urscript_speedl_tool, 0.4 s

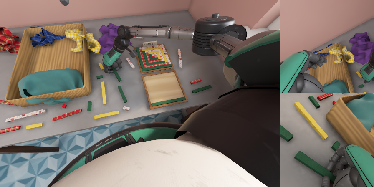R -126 549 400, 3 100 2, -87 4 -50, 4, tips 18 33 107, 18 60 109, 6 43 74, -10 40 66, -21 39 59. L -163 122 300, 0 100 0, 46 0 -89, 96, tips 15 12 123, 21 -106 124, 4 -106 125, -13 -107 122, -28 -104 102. Base. Head -27 61. Camera 548, 3 90 43, 100 -3 0

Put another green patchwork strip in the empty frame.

speedl(in_tool([0.000, 0.000, 0.000, 0.00, 0.00, 0.00]), a=5) # right
rq_move(255) # right
set_thumb([0.002, 0.009, -0.007]) # right
set_index([0.000, -0.010, -0.007]) # right
set_middle([0.000, 0.000, -0.007]) # right
set_ring([0.000, 0.000, -0.007]) # right
set_little([0.000, 0.001, -0.006]) # right
speedl(in_tool([0.000, 0.000, 0.000, 0.00, 0.00, 0.00]), a=5) # left
rq_move(0) # left
set_thumb([0.000, 0.000, 0.000]) # left
set_index([0.000, 0.000, 0.000]) # left
set_middle([0.000, 0.000, 0.000]) # left
set_ring([0.000, 0.000, 0.000]) # left
set_little([0.000, 0.000, 0.000]) # left
set_base([0.000, 0.000, 0.000])
set_head([0.00, 0.00])
